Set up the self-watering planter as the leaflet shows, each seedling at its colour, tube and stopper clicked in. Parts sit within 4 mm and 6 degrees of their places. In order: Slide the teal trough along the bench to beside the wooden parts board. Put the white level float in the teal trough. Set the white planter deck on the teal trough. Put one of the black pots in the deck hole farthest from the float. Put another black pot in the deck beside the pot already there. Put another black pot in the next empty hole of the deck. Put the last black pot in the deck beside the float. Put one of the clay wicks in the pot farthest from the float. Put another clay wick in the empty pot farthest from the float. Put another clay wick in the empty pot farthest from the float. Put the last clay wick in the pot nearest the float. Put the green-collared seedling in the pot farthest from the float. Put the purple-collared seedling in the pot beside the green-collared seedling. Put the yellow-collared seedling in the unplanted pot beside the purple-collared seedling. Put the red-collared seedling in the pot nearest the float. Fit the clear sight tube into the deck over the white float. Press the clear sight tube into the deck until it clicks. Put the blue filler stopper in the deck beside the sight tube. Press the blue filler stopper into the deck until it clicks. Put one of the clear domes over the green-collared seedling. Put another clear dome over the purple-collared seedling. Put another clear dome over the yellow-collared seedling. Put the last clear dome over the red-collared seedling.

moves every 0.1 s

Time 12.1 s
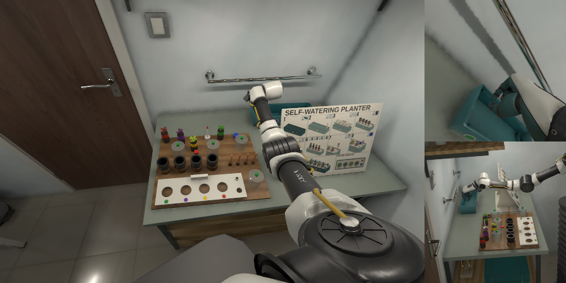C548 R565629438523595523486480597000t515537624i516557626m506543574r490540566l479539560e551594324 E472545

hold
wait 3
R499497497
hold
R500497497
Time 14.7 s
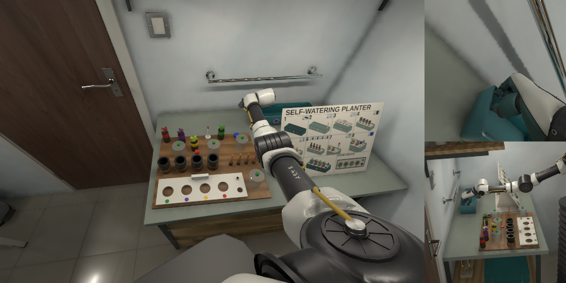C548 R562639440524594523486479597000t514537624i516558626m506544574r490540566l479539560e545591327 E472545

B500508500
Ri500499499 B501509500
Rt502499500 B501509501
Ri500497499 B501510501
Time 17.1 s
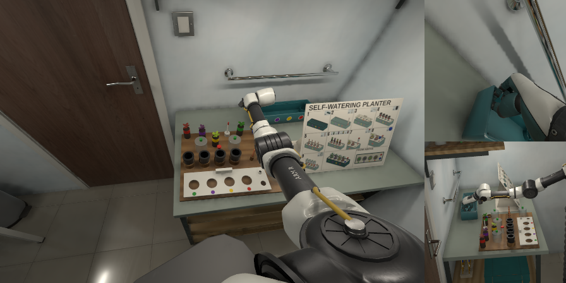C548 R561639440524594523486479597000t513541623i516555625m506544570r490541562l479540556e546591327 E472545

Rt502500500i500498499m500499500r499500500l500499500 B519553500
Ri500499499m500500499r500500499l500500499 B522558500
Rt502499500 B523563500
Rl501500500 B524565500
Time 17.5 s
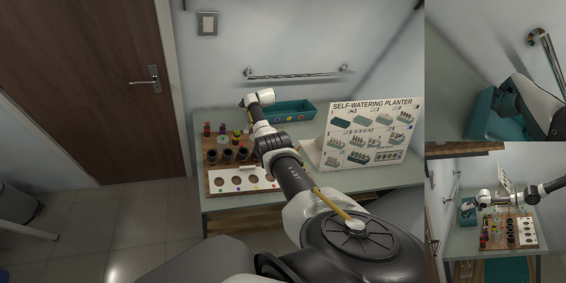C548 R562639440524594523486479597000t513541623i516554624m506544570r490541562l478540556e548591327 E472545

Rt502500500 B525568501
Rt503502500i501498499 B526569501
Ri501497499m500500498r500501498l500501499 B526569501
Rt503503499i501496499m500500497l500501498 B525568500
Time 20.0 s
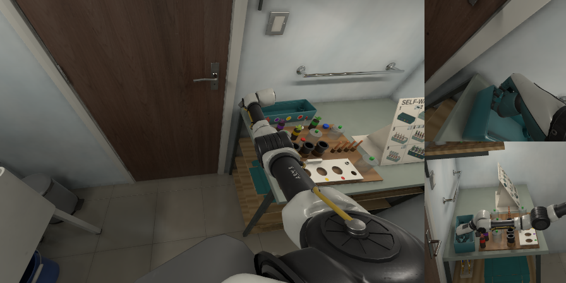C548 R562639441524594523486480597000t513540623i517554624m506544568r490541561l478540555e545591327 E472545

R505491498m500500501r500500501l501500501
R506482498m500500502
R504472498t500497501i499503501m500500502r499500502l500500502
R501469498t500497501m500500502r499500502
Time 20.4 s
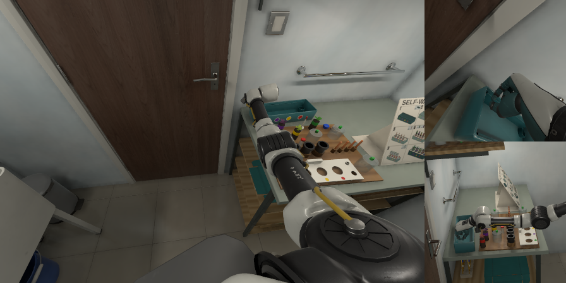C548 R564632441524594523486479597000t515538624i516556625m506544570r490541563l479540557e547591326 E472545

R500474497m500500502l500500502
R500483497m500500502r500500502l500500502
Rm500500502
Rm500500502
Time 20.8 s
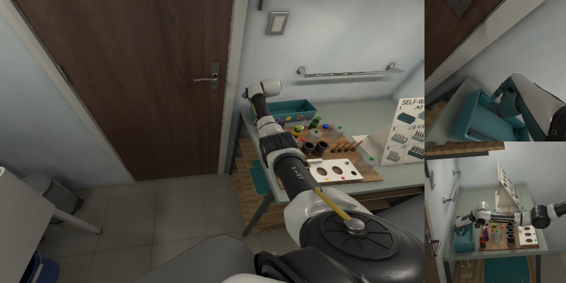C548 R564627440524594523486479597000t515537624i516557625m506544573r490541565l478540559e548591326 E472545

Rm500500502r500499501l501499501
hold
R499497498
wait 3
R491498495498501502500
R481499492496502504500
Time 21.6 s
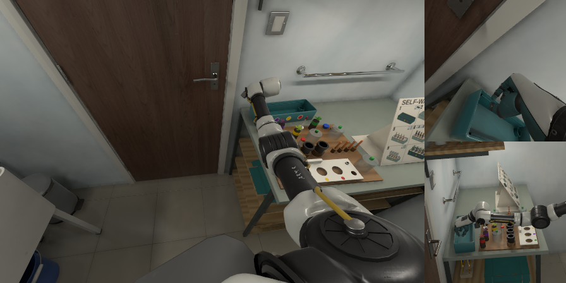C548 R562627440522595522487481597000t515537624i516557625m506544574r490540566l479539560e548591326 E472545

R467500487495503506500
R459500484494504506500
R451501481494505506500
R449501480495506506500
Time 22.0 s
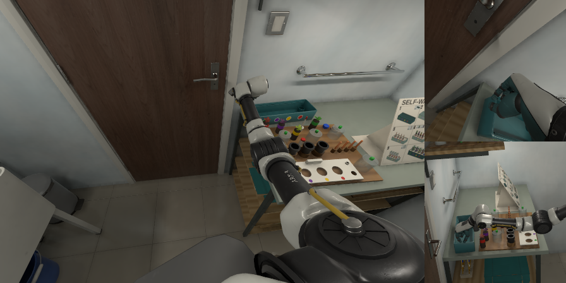C548 R545628434516598513494488599000t515537624i516557625m506544574r490540566l479539560e542595325 E472545

R447502479495506507500
R448501480495506507500
R451501481495505506500
R455502483495505506500
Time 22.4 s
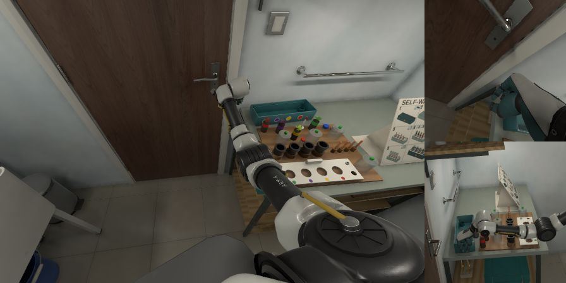C548 R527629427508599507502493600000t515537624i516557625m506544574r490540566l479539560e533600321 E472545

R465501486495504507500
R476499490495502507500
R489498494
hold
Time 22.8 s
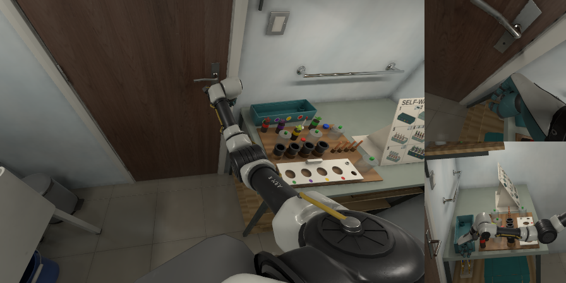C548 R517630423501600501506499600000t515537624i516557625m506544574r490540566l479539560e528600321 E472545

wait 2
R499498499
hold
B501500498
B505500493
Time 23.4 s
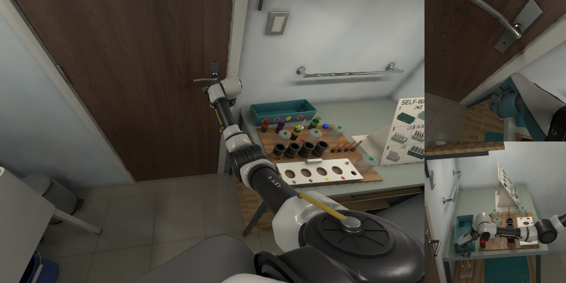C548 R517630423501600500506500600000t515537624i516557625m506544574r490540566l479539560e527600321 E472545

B511500486
B518500479
B524500471
B529500464
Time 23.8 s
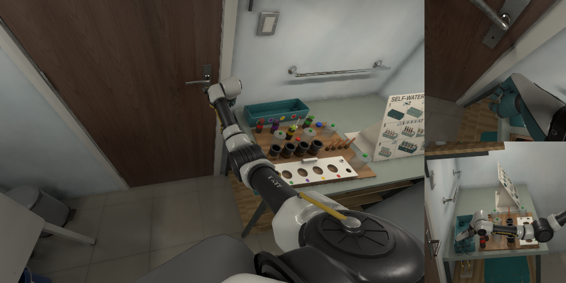C547 R516630423501600500506500600000t515537624i516557625m506544574r490540566l479539560e527600321 E472545

B534500457
B538500453
B542499449
B544499445
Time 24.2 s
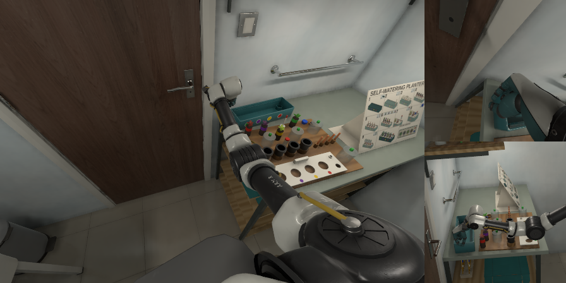C547 R517630423501600500506499600000t515537624i516557625m506544574r490540566l479539560e527600320 E472545

B547499440
B548499439
B550498438
B549498439
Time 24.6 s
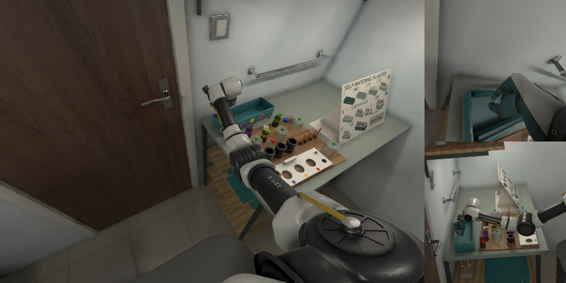C548 R517630423501600500506500600000t515537624i516557625m506544574r490540566l479539560e527600319 E472545

B549499439
B547499441
R500498498500501500500 B545499444
R500498498 B541499449
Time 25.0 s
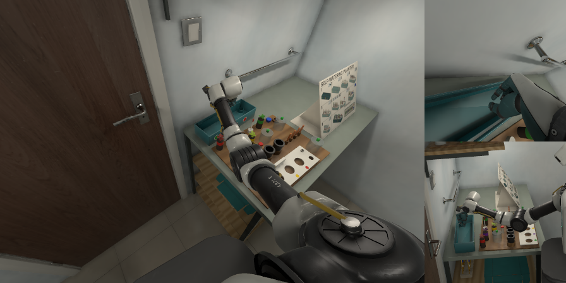C548 R517630423500600500506500600000t515537624i516557625m506544574r490540566l479539560e528600319 E472545

R500498498 B537499454
B534500458
B528500464
B523500471
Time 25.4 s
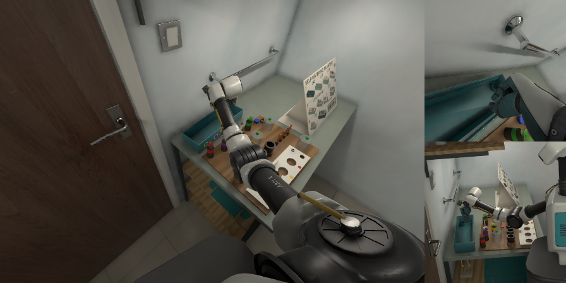C548 R517630422500600500507500600000t515537624i516557625m506544574r490540566l479539560e528600320 E472545

B517500479
B511500486
hold
hold
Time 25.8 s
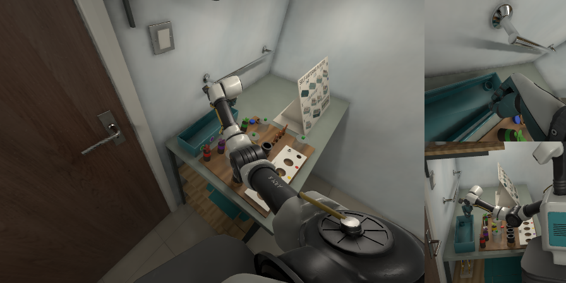C548 R517630422500600500506500600000t515537624i516557625m506544574r490540566l479539560e528600320 E472545

hold
hold
hold
hold
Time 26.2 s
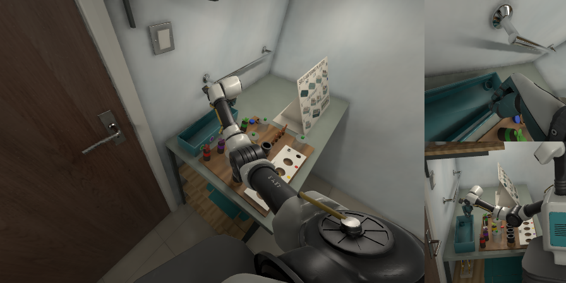C548 R517630423500600500507500600000t515537624i516557625m506544574r490540566l479539560e527600321 E472545

hold
hold
hold
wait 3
R501498500
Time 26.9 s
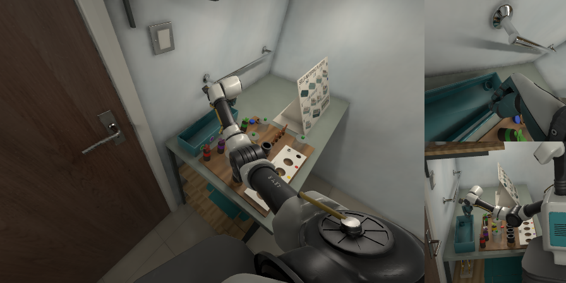C548 R517630423500600500506500600000t515537624i516557625m506544574r490540566l479539560e527600321 E472545

hold
hold
hold
R499497494500501500500
R498497490
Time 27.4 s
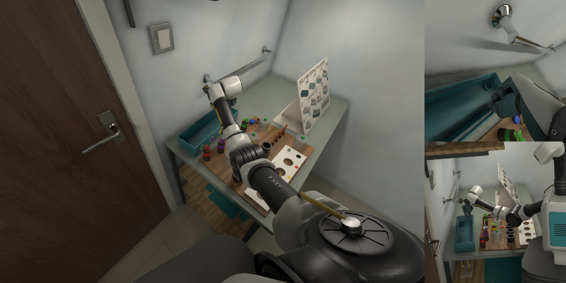C548 R517630423500600500507500600000t515537624i516557625m506544574r490540566l479539560e528600321 E472545

R498498491500501500500
R499498495
hold
hold
hold
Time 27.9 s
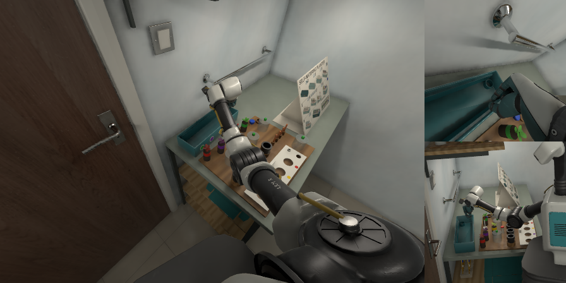C548 R517630421500600500508500600000t515537624i516557625m506544574r490540566l479539560e528602320 E472545

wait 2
R500505495
R500512493
R500520492
R500521495
